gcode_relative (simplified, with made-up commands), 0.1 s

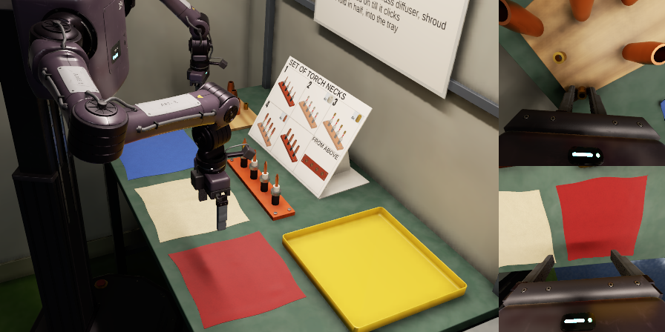R 400 -242 161, 0 0 -100, 49 -87 0, 110. L 237 601 29, 0 0 -100, -10 -99 0, 27. Base. Camera 550 -1287 970, -5 84 -54, 100 8 3

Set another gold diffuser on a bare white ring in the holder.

T2 G91 G1 X0.0 Y0.0 Z-0.7
